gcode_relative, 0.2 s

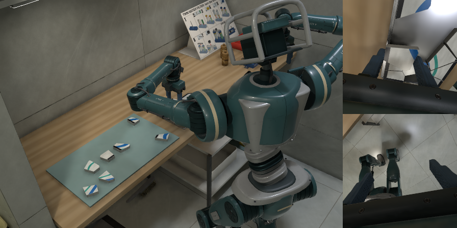R 293 -253 265, 0 0 -100, 0 -100 0, 110. L 525 148 52, -1 1 -100, -89 -46 0, 57. Base. Camera -832 646 1033, 76 -27 -59, -37 -93 -6

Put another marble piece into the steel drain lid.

T2 G91 G1 X2.1 Y-13.3 Z-5.1 A-0.2 B-0.2 C-0.5 S48.9
